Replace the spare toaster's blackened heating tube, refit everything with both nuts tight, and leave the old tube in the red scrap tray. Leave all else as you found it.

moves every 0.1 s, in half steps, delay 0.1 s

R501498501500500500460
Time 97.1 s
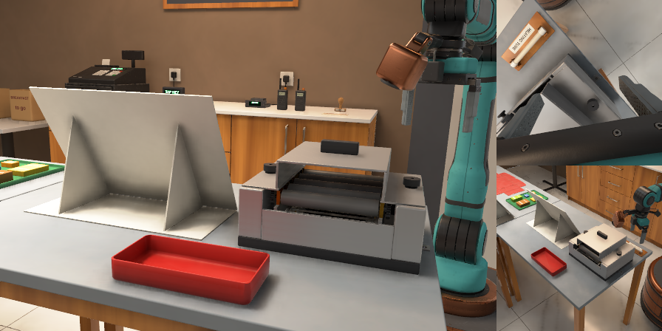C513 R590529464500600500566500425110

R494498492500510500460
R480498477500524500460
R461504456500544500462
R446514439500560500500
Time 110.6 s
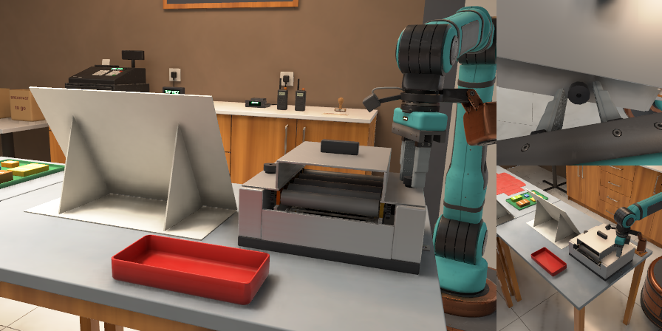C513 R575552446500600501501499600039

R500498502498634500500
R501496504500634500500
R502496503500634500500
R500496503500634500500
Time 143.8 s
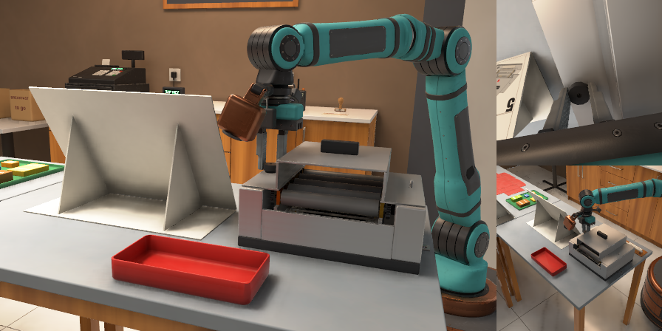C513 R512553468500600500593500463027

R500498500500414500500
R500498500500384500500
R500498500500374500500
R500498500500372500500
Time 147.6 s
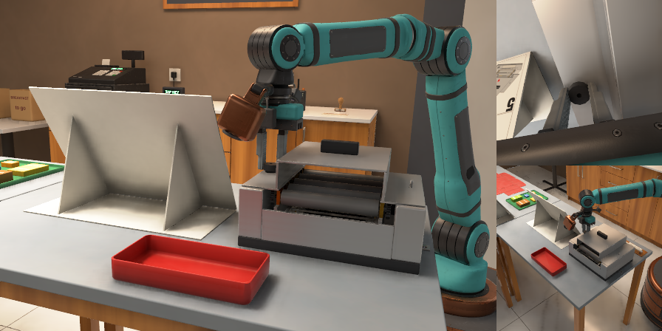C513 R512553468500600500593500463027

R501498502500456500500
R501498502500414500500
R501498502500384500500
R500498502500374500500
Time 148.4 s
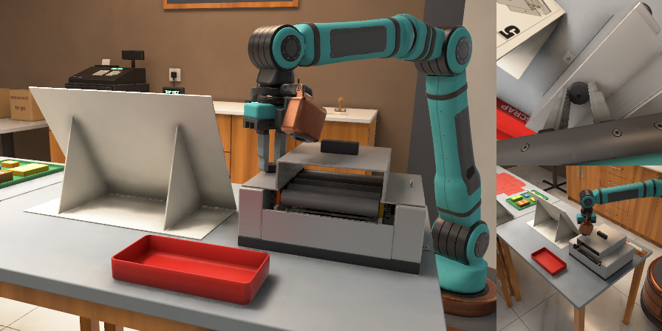C513 R512552468500600500575500566027

R501498501500372500500
R501498502500374500500
R501498502500374500500
R500498502500382500500
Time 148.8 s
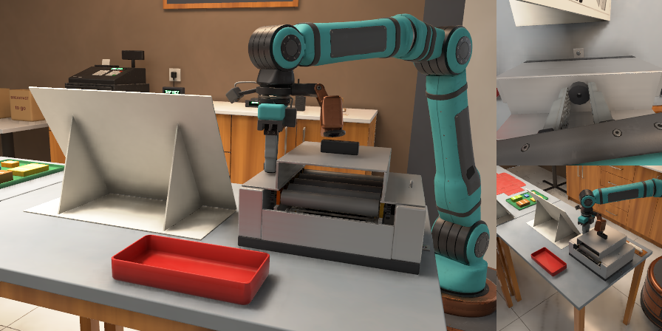C513 R512552468500600500506500600027

R500498502500418500500
R500498502500460500512
hold
hold
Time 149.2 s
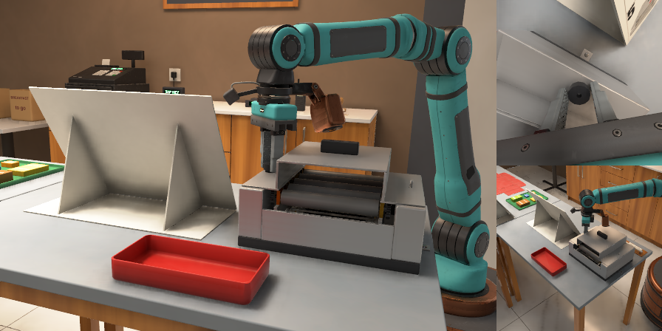C513 R512553468500600500460500592039

hold
R503496499500508500500
R503496499500544500500
R502496501500586500500
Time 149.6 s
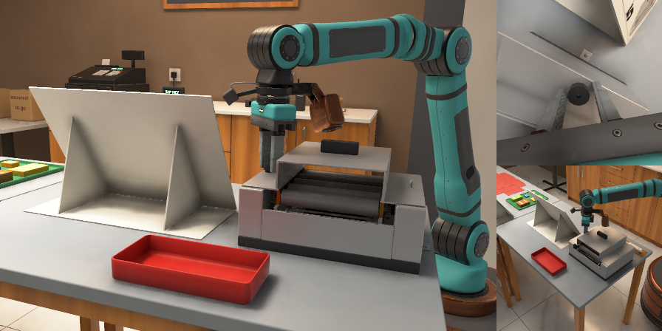C513 R512552468500600500463500593039

R502498501500616500500
R502498502500624500500
R502498500500626500500
R502498502500626500500
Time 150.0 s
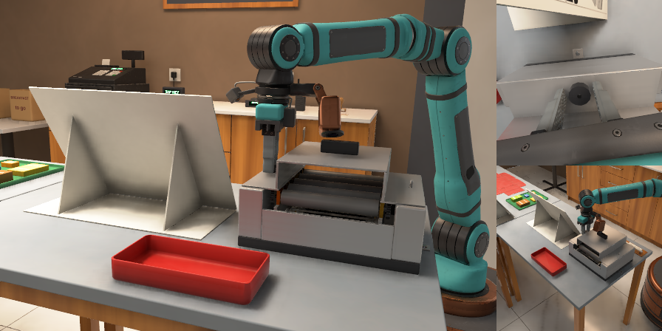C513 R512552468500600500521500598039

R503498501498626501500
R503498501498626501500
R501496501499626501500
R502496501500626500500
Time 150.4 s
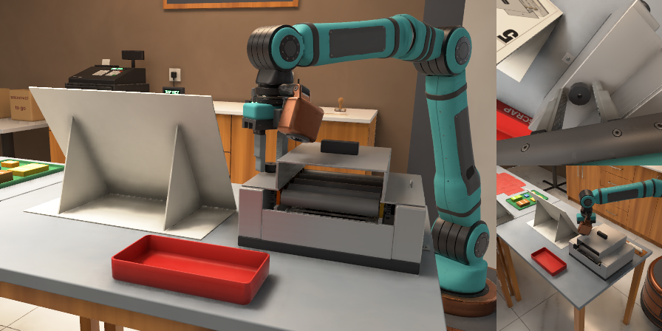C513 R512553468500600500589500546039

R502496501500626500500
R502498500500618500500
R502498500500582502500
R502498502500540502500
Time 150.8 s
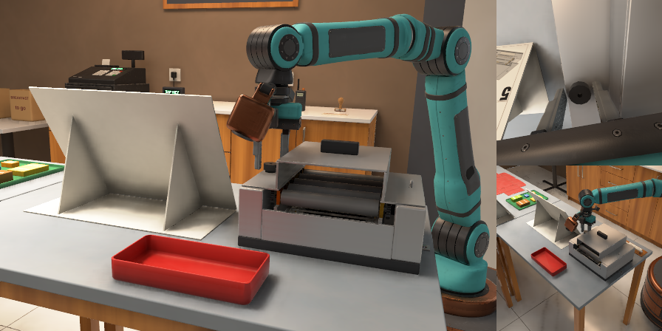C513 R512552468501600500596499472039

hold
R503496501500500500461
hold
hold
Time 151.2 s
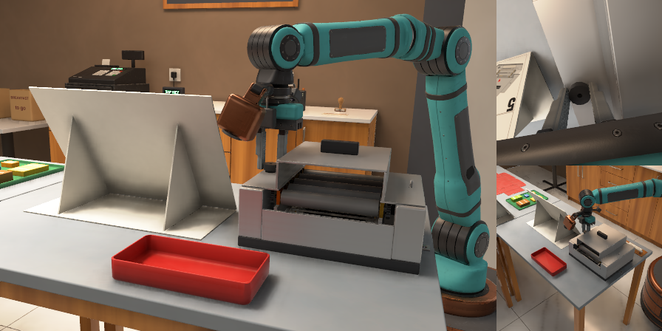C513 R512552468500600500593500463027

hold
R500498500500492500500
R500498500500456500500
R500498500500414500500
R500498500500384500500
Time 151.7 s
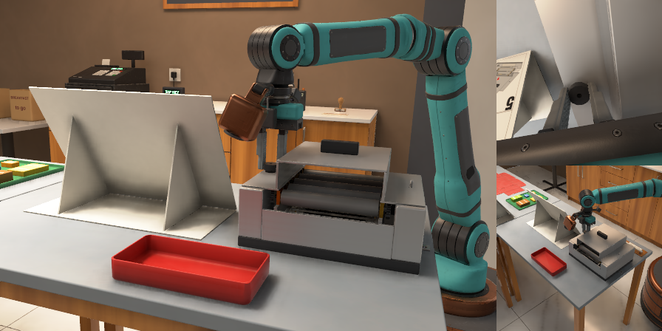C513 R512552468500600500595500469027

R500498500500374500500
R500498500500372500500
R500498500500372500500
R502498501500372500500
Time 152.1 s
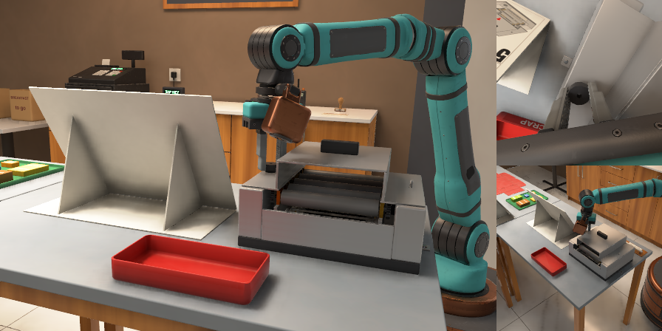C513 R512552468500600500595500532027

R502498501500372500500
R501498501500372500500
R501498502500374500500
R501498502500374500500
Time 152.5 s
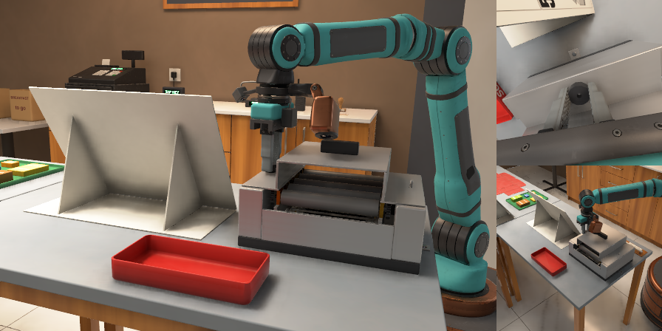C513 R512552468500600500544500590027

R500498502500382500500
R502498500500418500500
R502498500500460500512
hold
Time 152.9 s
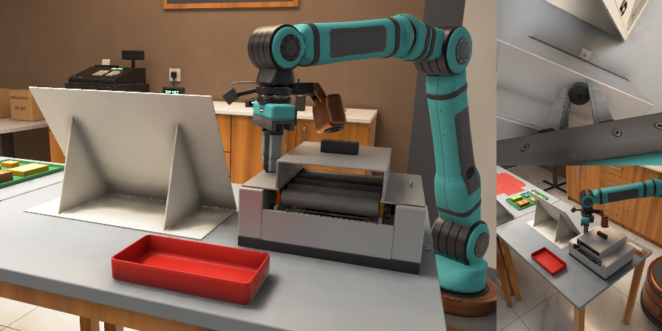C513 R512552468500600500465500594027

hold
R502496501
hold
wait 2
R502498501500544500500
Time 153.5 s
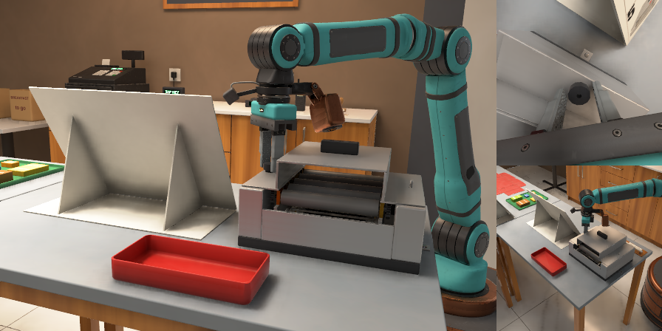C513 R512552468500600500461500592039

R502498501500586500500
R502498501500620500500
R502496500500626500500
R502496502500626500500
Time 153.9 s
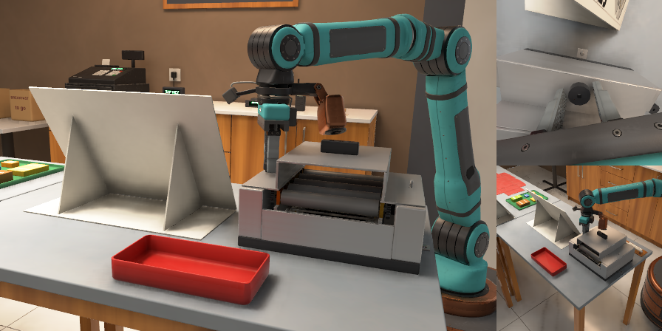C513 R512552468500600500501500600039

R502498502500626500500
R501498502500626500500
R501498502498626501500
R501496501499626501500
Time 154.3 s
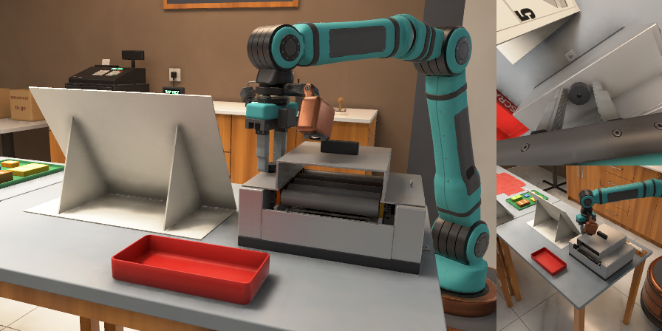C513 R512552468500600501572499570039

R503498499499626502500
R503498499500626500500
R502498500500618500500
R502496502500582500500
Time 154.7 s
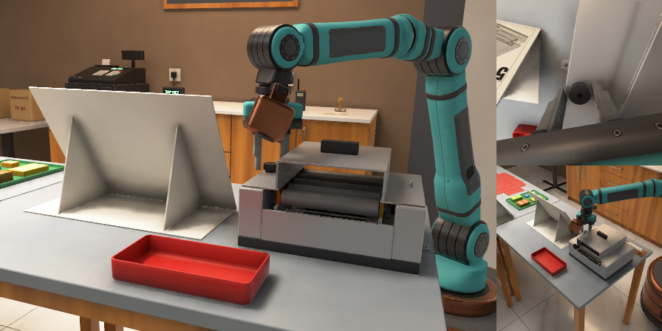C513 R512552468500600500600500499039

R502496502500540502500
hold
R503498501500500500461
hold
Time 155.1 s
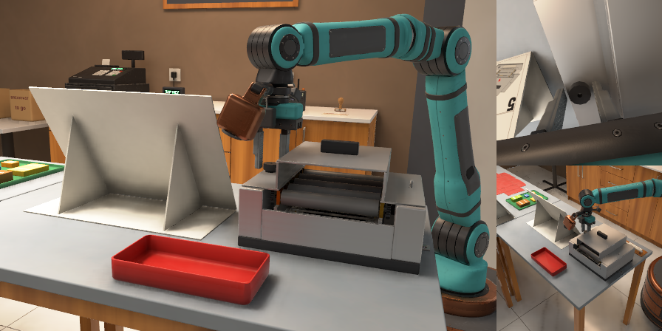C513 R512552468500600500593500463039

hold
hold
R500498500500494500500
R500498500500456500500
R500498500498414501500
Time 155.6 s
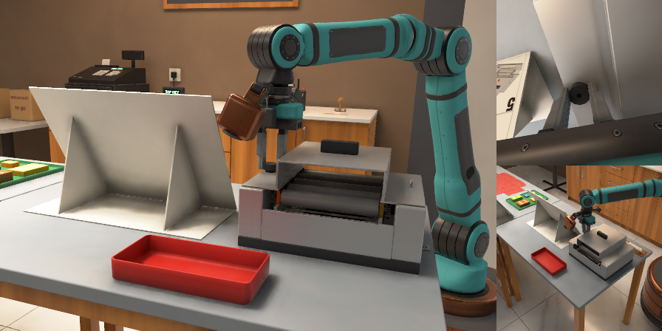C513 R512552468500600500593500464027

R500498500498384501500
R500498500500374500500
R500498500500372500500
R500498500500372500500
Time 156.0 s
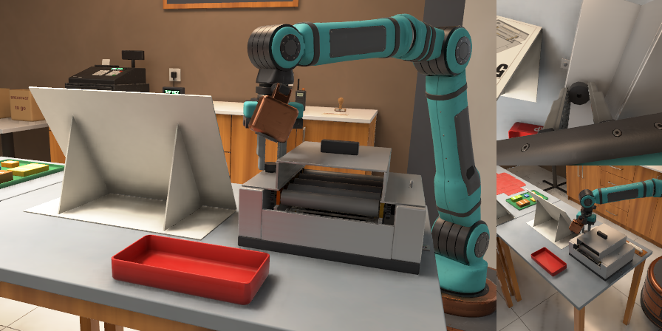C513 R512552468500600500597500522027

R502498501500374500500
R502498501500372500500
R501498501500372500500
R501498502500372500500
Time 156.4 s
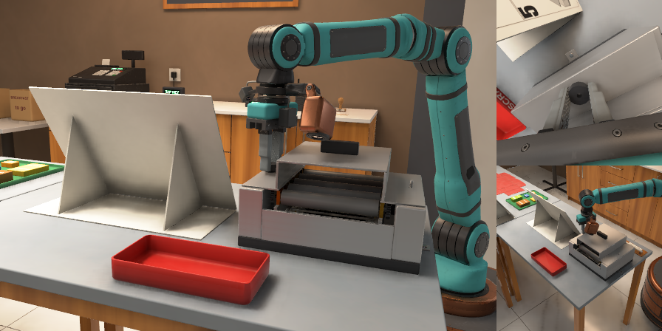C513 R512552468500600500553500585027

R501498502500374500500
R500498502500382500500
R500498500500418500500
R502498500500460500512
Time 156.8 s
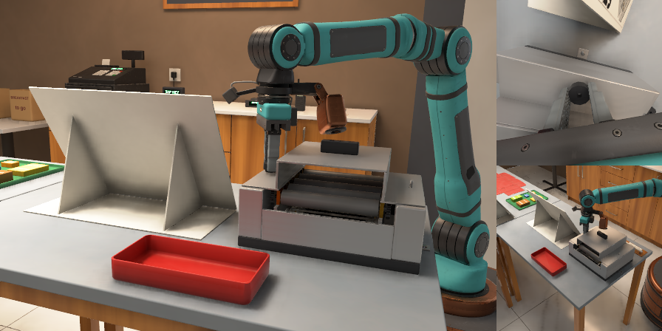C513 R512552468500600500477500597027

hold
hold
R502496501
R502496501500508500500
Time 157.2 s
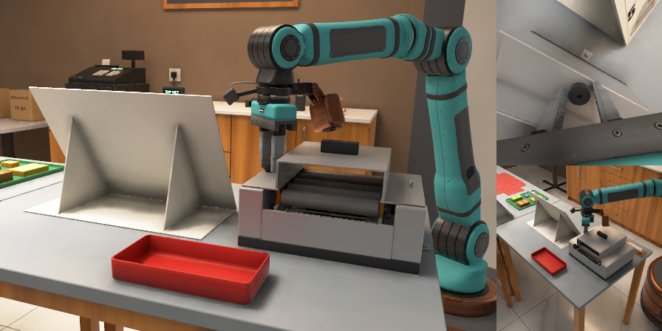C513 R512552468500600500460500592039

R502496501500544500500
R502498501500586500500
R502498501500616500500
R502498500500624500500
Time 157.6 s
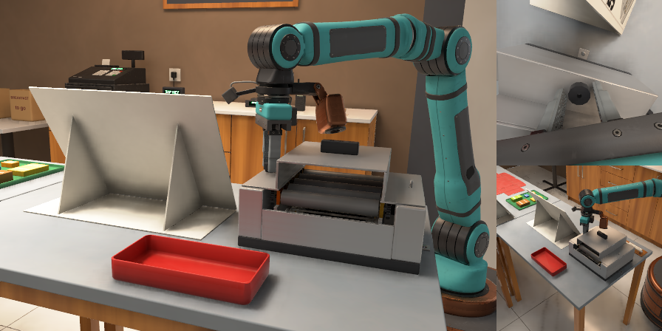C513 R512552468500600500492500600039

R502496502500626500500
R502496502500626500500
R501498502498626501500
R501498502498618501500
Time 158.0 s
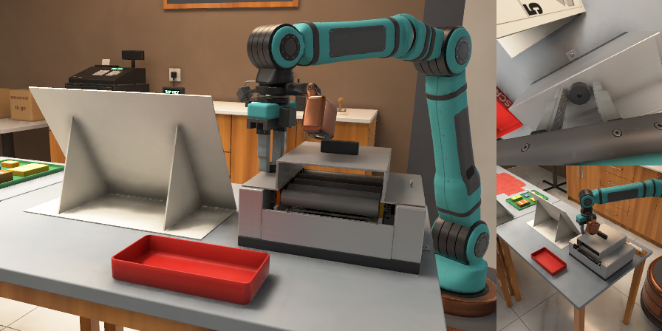C513 R512552468500600501564499576039

R501498501499582501500
R503496499500542500500
hold
R502498501500500500461
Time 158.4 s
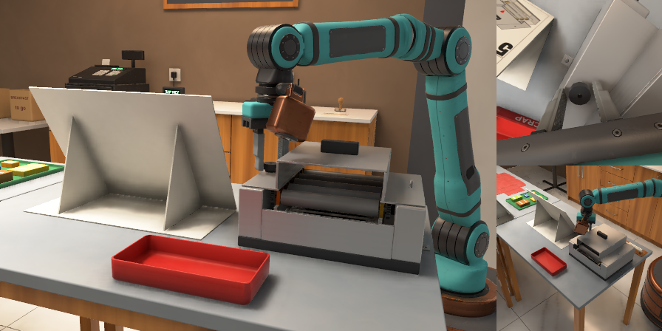C513 R512552468500600500592500539039

hold
hold
hold
R502498501500492500500
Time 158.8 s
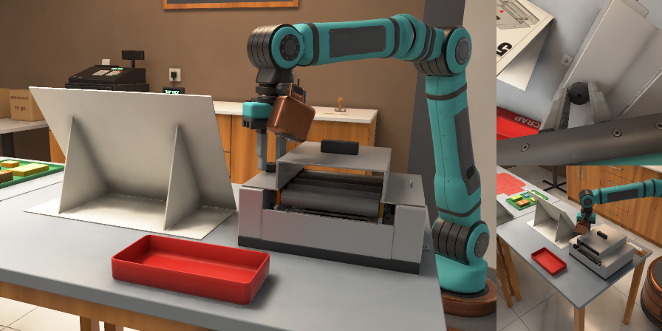C513 R512552468500600500592500539027

R502498501499456502500
R502498501499414502500
R502498501500384500500
R502498501500376500500
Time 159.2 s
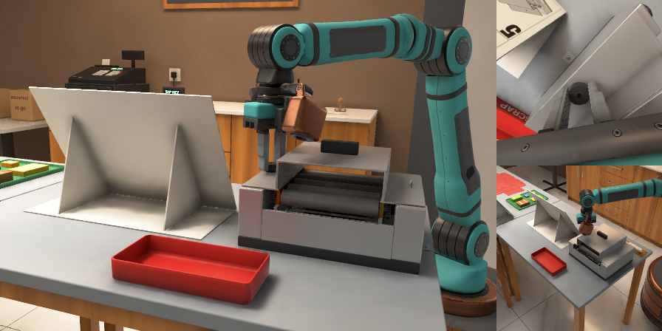C513 R512552468500600500575500567027

R501498501500374500500
R501498502500374500500
R501498502500374500500
R500498502500382500500
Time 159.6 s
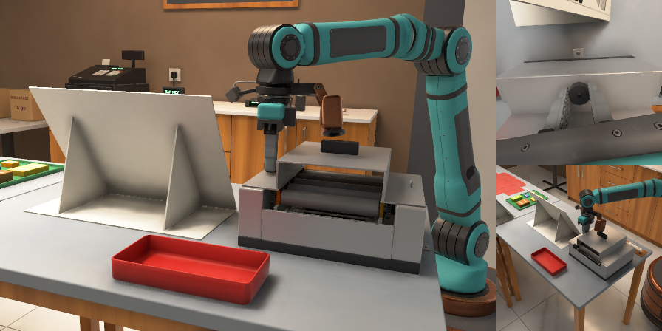C513 R512552468500600500506500600027

R502498500500418500500
R502498500500460500512
hold
hold
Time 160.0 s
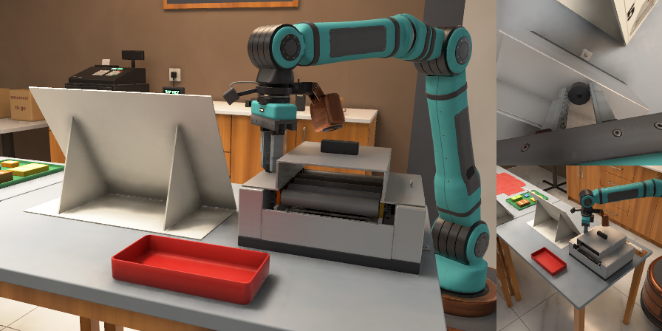C513 R512552468500600500460500592039

R502496501
hold
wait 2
R502498501500544500500
R502498501500586500500
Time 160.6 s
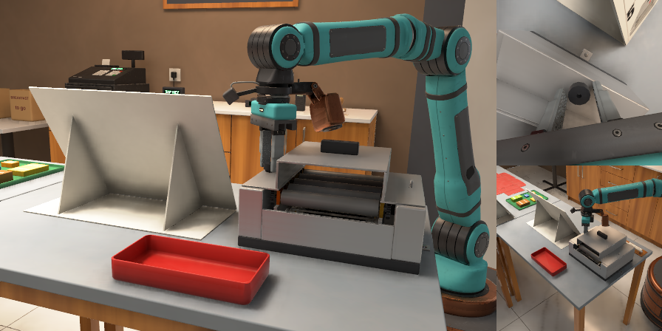C513 R512552468500600500461500592039

R502498501500620500500
R502498500500626500500
R502496502500626500500
R502496502500626500500
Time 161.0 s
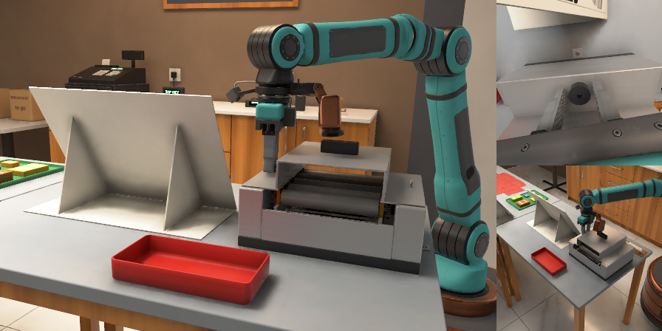C513 R512552468500600500530499595039

R501496502498626501500
R501498502498620501461
R501498501499582501500
R503498499500540500500
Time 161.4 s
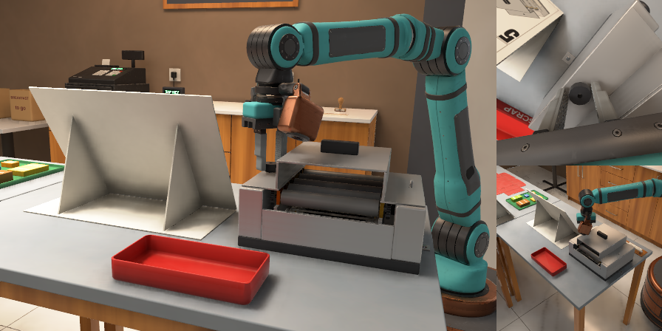C513 R512552468500600500588500548028

hold
R503498499499494502500
R501496498499456502500
R501496498500416500500
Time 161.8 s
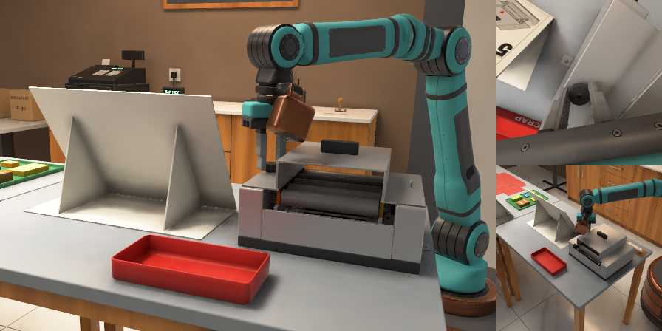C513 R512552468500600500591500541028

R503496499500384500500
R503494500500376500500
R503494500500374500500
R503494501500374500500
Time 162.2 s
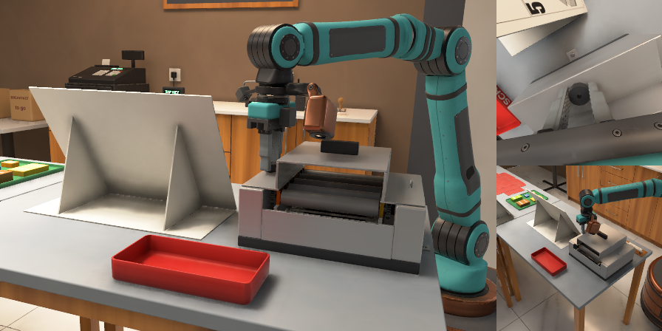C513 R512552468500600500546500589028

R503494501500376500500
R502494500500384500500
R502496500500420500500
R502496500500460500500
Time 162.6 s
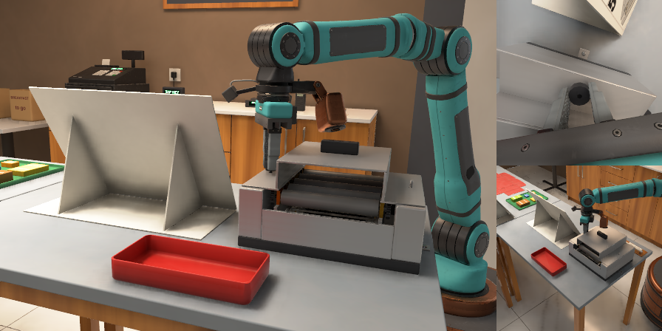C513 R512551468500600500473500596028

hold
hold
hold
R502484501
R503470503
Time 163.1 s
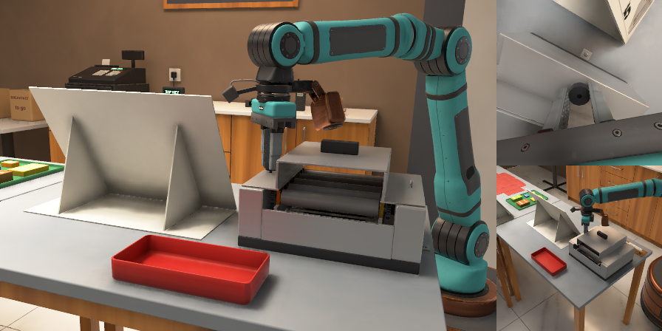C513 R512551468500600500464500593028

R508450514500506500500
R516444532500514500500
R530454563500530500500
R542478591500544500500
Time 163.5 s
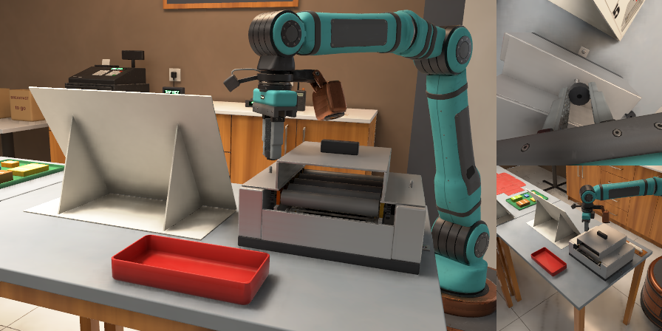C513 R513545470500600500467500594028

R549504609500552500500
R551520614500552500500
R548532611502552500500
R549540609502552500500
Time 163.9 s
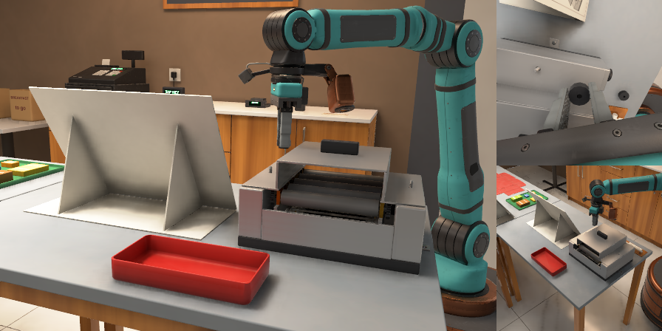C513 R520544487500600499495501600028

R547548605502550500500
R545558600500546500500
R542570592500542500500
R536582581500538500500
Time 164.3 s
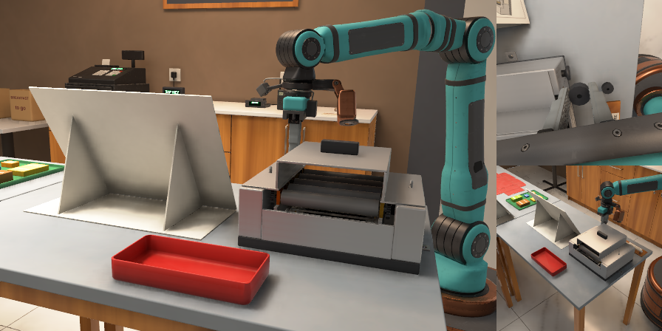C513 R528552506500600500526500597028

R529596562500530500500
R520602544500522500500
R514596525
R506578513
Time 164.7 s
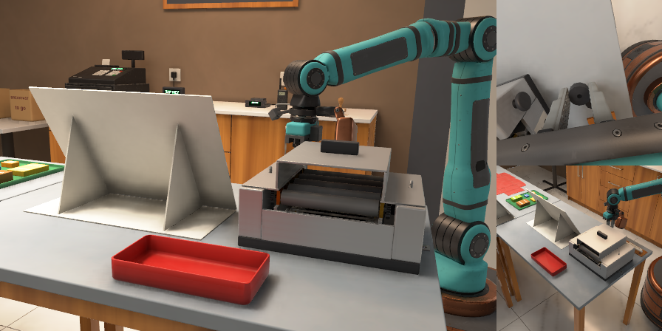C513 R534569518500600500545500589028

R504552503
R502530499500500500500
R502512499
hold
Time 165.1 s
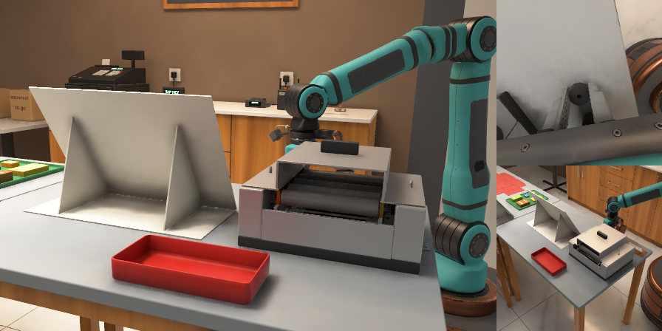C513 R534581520500600500547500588028

R503500501
hold
hold
R503500501500500500514
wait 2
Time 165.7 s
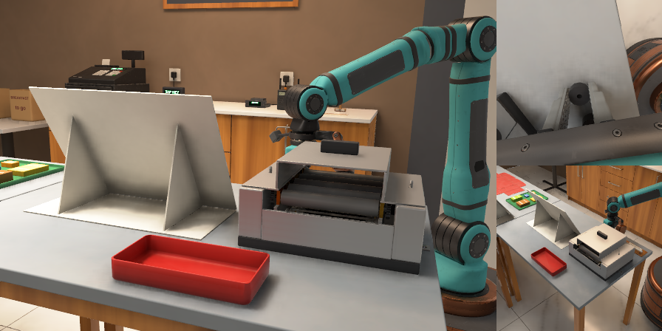C513 R534581520500600500547500588032

hold
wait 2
R502468499
R502438499500502500496
R503400494500510500500
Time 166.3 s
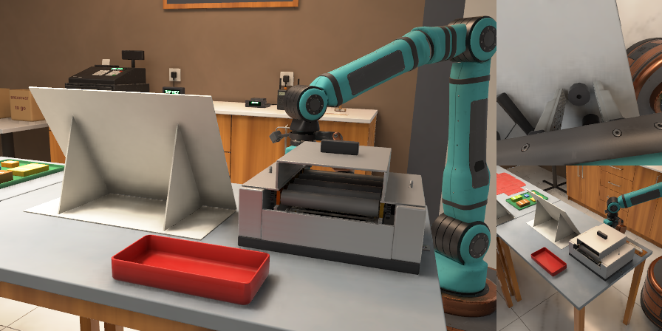C513 R534581520500600500547500588042

R506384486500522500500
R506374469500542500500
R508376455500560500500
R510386437500584500500
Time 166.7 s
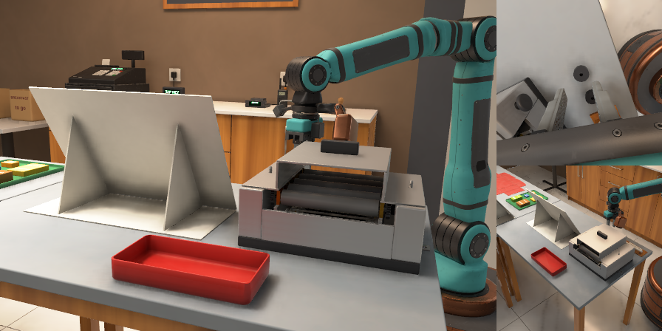C513 R535562517500600500557500582038

R513398426500602500500
R513416417500614500500
R514430414500618500500
R515446411500618500500
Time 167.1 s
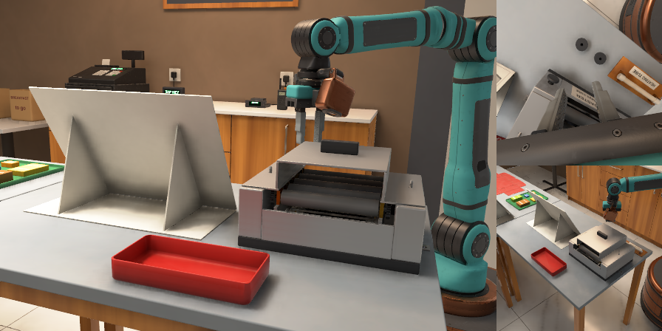C513 R536543505500600500593500537038

R516454411500618500500
R516462412498620502500
R514466415498620500500
R513470414498620501500
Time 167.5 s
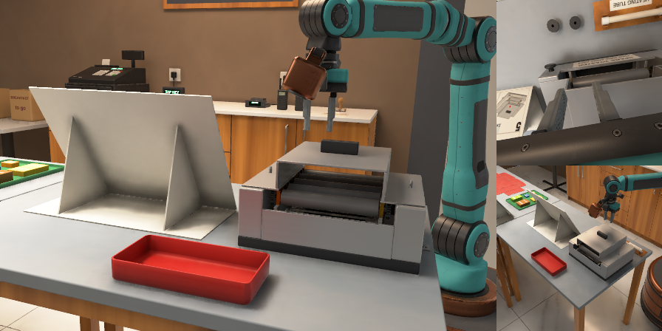C513 R539535489500600501594500465038

R514470415500618500500
R515470414500618500500
R516470414500618500500
R514472415500618500500
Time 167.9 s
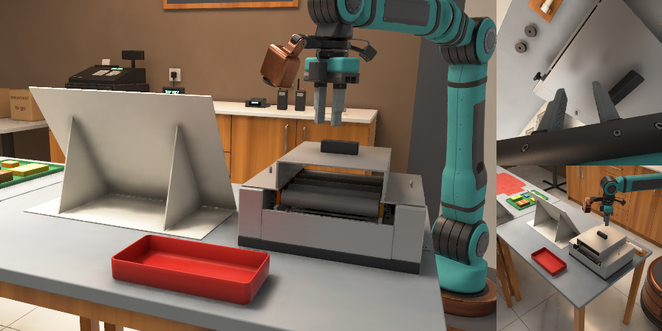C513 R541530474500600500546500411038

R514480419500614500500
R511500437500588500500
R507518459500558500500
R504520483500526500500
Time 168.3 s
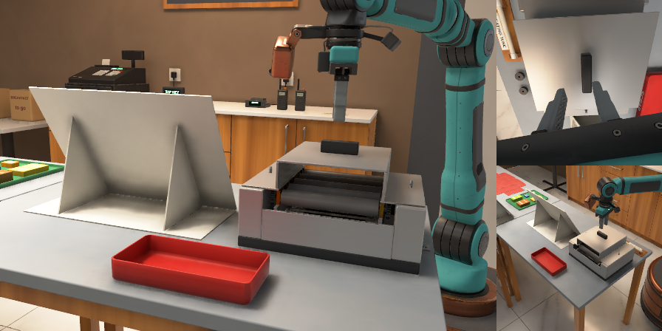C513 R543526459500600500479500402038

hold
hold
hold
hold
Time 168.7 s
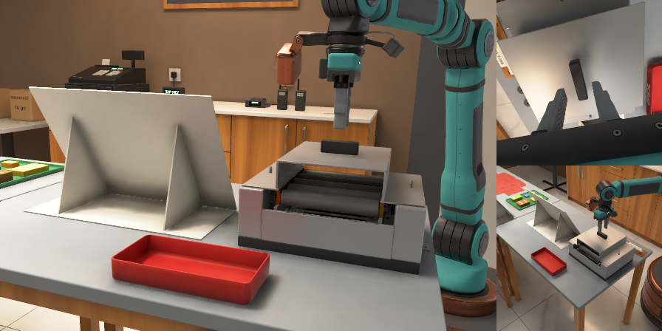C513 R543529457500600500467501406038

R501516502
R501532502
R501546504
R501546504
R501540504
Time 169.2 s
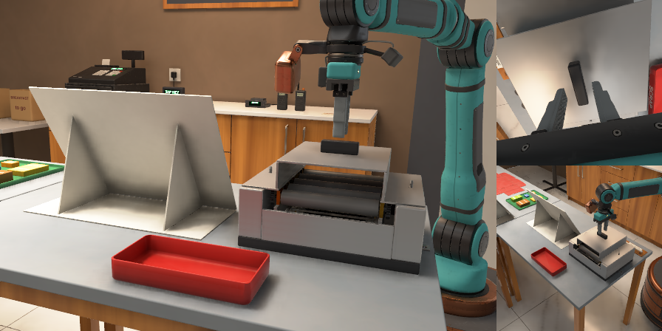C513 R543534457500600500468501405038

R501530502
R501516502
hold
R503498501
